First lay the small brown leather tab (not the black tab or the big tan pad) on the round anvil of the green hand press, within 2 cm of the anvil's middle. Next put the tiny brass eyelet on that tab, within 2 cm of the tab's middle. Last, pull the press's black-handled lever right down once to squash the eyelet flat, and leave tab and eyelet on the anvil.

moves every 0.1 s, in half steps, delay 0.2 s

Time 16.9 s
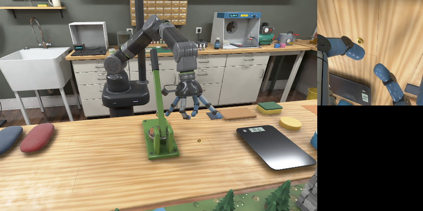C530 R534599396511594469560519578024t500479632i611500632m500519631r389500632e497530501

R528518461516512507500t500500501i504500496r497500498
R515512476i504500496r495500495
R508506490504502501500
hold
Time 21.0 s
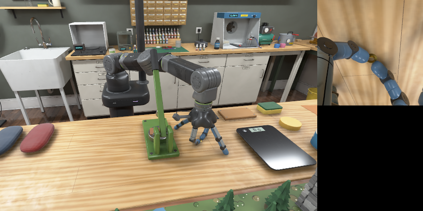C530 R541617385504600497568500574011t500487632i615500629m500514632r397500639e491562465

hold
Rr505500503e510518506
Rr507500504
Re510518506
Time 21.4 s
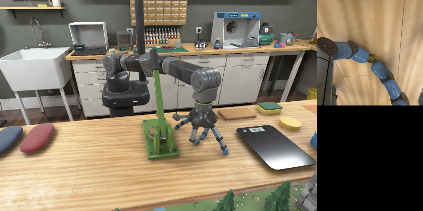C530 R541617385503600497568500574011t500487632i615500629m500514632r396500638e492564465

R502500498
R502492498r507500504
R499480504497500503500
R496468517491500512500i494500505r506500504
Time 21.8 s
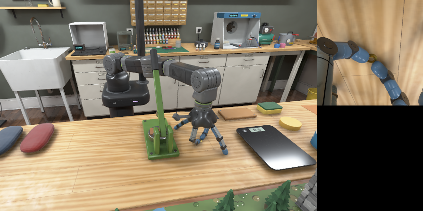C530 R541617385504600497568500574011t500487632i614500629m500514632r399500639e493566465

R493462532485498516500i494500505
R486462538481498515500i494500505r502500501
R478466540480498511500i493500505r501500500
R474468539479498507500i493500504
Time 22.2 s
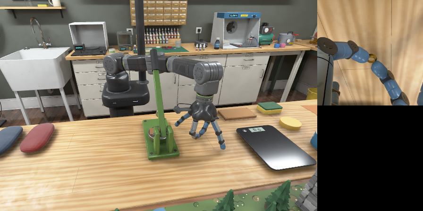C530 R540612389497600491567508574011t500487632i607500635m500514632r405500643e498565472

R471466544477496505500
R462462550472496502500i495500503
R458460557467496501500i494500503
R447456565467494501500e531512645
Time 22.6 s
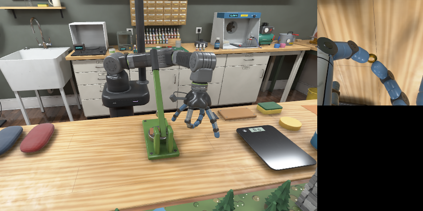C530 R536606395494597478565521573011t500487632i599500640m500514632r406500643e510563492

R437448576467494501500
R429440584474492502500
R424436589484492504500e496498616
R420440582495490505500e495510577
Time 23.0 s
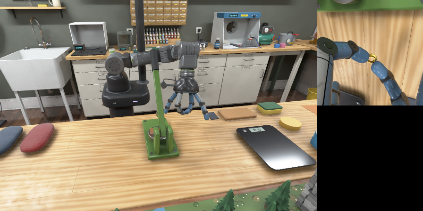C530 R526598407496591458562535570011t500487632i594500643m500514632r406500643e516564517

R414450565501480504500e501522539
R412472526504464499500e500504500
R416506472506446492500e497464453
R421534426505434487500e491432410
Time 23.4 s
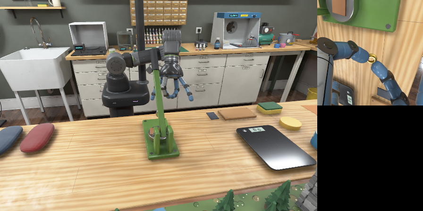C530 R512587420499589454555539574011t500487632i594500643m500514632r406500643e515565534

R426550402500428484500e482420377
R437550397494430483500e472432363
R457550395490440484500e466454362
R485546401491456488500e468480380
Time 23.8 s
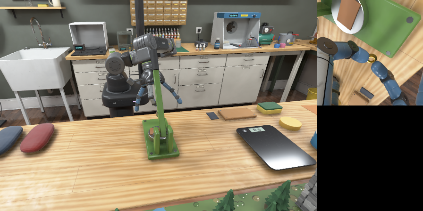C530 R499593409523589460524534591011t500487632i594500643m500514632r406500643e514556521

R513540415494476493500e478502413
R528532436497490497500e489514445
R531528458
R521520475
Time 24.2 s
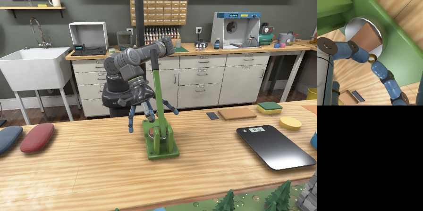C530 R497601392539585465504537593011t500487632i594500643m500514632r406500643e509551500

R512512489
R503504495
hold
hold
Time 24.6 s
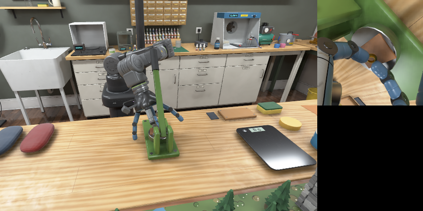C530 R500604388539585465503537593011t500487632i594500643m500514632r406500643e508553496

Rm500496498
Rt500501499m500498499
Rt500499500m500501500
Rt500498500
Rt500497500m500503500
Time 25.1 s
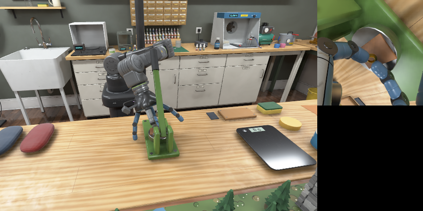C530 R500604388539585464504537593011t500487632i594500643m500514632r406500643e508553496

Rt500494500i509500495m500506500r491500495
Ri515500491r485500491
Ri515500490r485500490
Ri511500492r489500492
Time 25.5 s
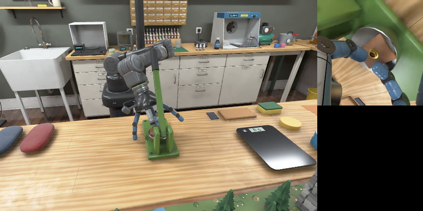C530 R500604388539585464504537593017t500483632i596500642m500516632r404500642e508553496

Ri507500494r493500494
Ri505500496
hold
Rr497500497
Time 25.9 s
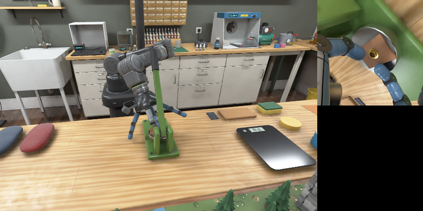C530 R500604388539585464504537593024t500480632i612500631m500520632r387500631e508553496

R493488506
R485476516
R471468535
R460468556
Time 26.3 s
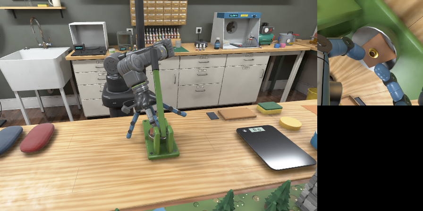C530 R500603388539585464504537593024t500480632i615500629m500520632r388500632e508553496

R456466576e506478552
R455466590e508480562
R461466597e507484568
R465468596e506484570
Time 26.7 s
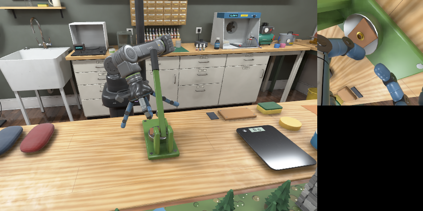C530 R493597398539585464504538593024t500480632i615500629m500520632r388500632e509549502

R474472582e504488561
R478478567e503492547
R487486542
hold
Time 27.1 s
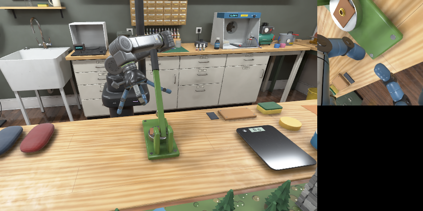C530 R487591415539584464504538592024t500480632i615500629m500520632r388500632e510546514

hold
hold
hold
hold
R500500498
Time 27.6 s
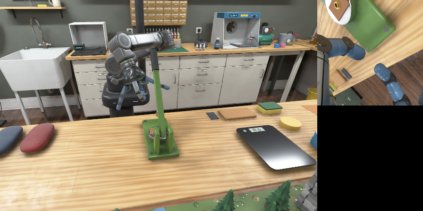C530 R486590418539585464504537593024t500480632i615500629m500520632r388500632e510546518

R499498496498498498500
R497498495495498497500e493486497
R496496491495496495500e489480498
R493496489493496495500e487474497
R493494485491496496500e485470495
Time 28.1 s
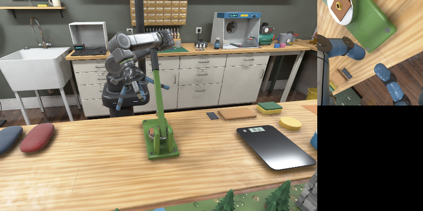C530 R486590418540584463503539592024t500480632i615500629m500520632r388500632e510545518

R492494483490496494500e481464496
R490494482488494492500e476458495
R489494480486494491500e472454494
R487492478484494491500e468450495
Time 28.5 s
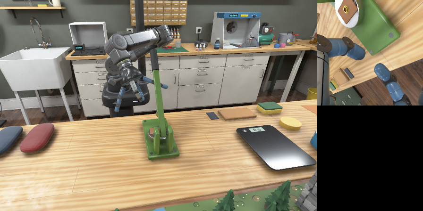C530 R484589415544580460502543590024t500480632i615500629m500520632r388500632e507540517

R487492478484496491500e462448494
R484492477484496491500e458444495
R482494477482496492500e452442495
R482494475480496492500e445440494
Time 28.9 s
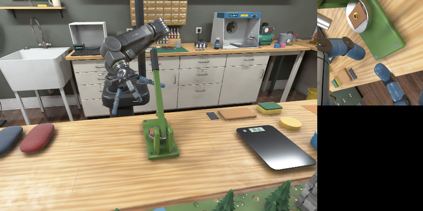C530 R482587411550574454501552585024t500480632i615500629m500520632r388500632e501531516

R482494475480496492500e439440494
R482496477480498492500e435440494
R481498480480500494500e429442494
R481498482480500494500e423444495
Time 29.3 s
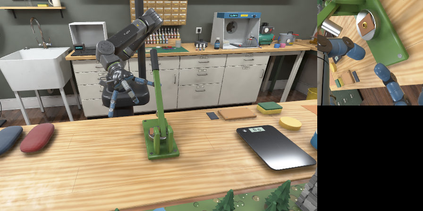C530 R479586406555565448502562579024t500480632i615500629m500520632r388500632e492520514

R481500482481500496500e419446494
R482500484483500496500e415450495
R484504485483502498500e411454496
R487506487484502500500e407458499
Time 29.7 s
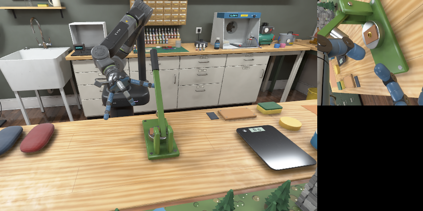C530 R476585403557556440504571571024t500480632i615500629m500520632r388500632e478510513

R491510490486504503500e403464500
R496512493489504507500e402468502
R503512493490504509500e402474502
R507512496492502510500e402480502
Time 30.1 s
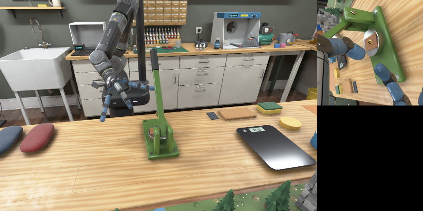C530 R474587400556550434505577564024t500480632i615500629m500520632r388500632e462502512

R511512502492502512500e402486502
R512510508495500513500
R515506511497498515500e403496506
R516502515500496516500e403500506
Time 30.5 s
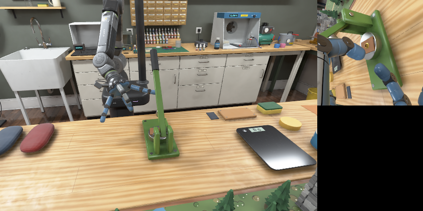C530 R475589400552550431501581559024t500480632i615500629m500520632r388500632e444498513

R517498519500496516500e405504507
R516496523500496516500e414508508
R515492527500494516500e418512509
R515490529502492516500e422516508
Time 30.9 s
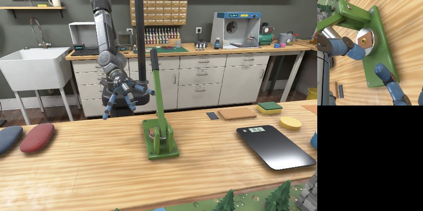C530 R478589402548555431491581558024t500480632i615500629m500520632r388500632e428498514

R511488530502492516500e426518509
R509486529501492514500e432518507
R507486529501490512500e436520507
R506486527501490512500e442520505
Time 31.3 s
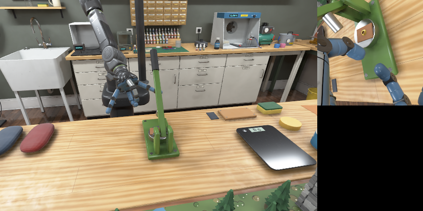C530 R480587408545560434481579558024t500480632i615500629m500520632r388500632e414500515

R504486528502490510500e450520505
R504486526502492510500e456518506
R501488522502494508500e462516505
R502490518500494508500
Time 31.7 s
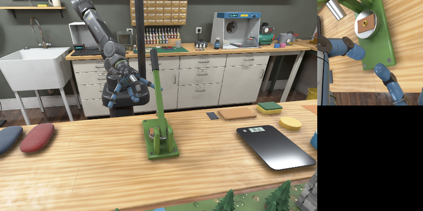C530 R481585413545563437472577557024t500480632i615500629m500520632r388500632e404504517

R502492516499494506500
R501494512
R500496508500498502500
R501496504500498502500
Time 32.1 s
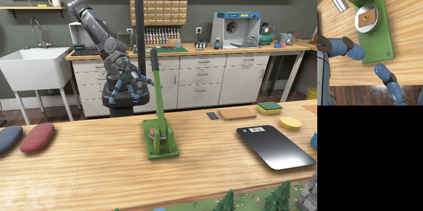C530 R481583416544565438466576556024t500480632i615500629m500520632r388500632e398506518

R500498502
hold
hold
Rt500499501m500501501
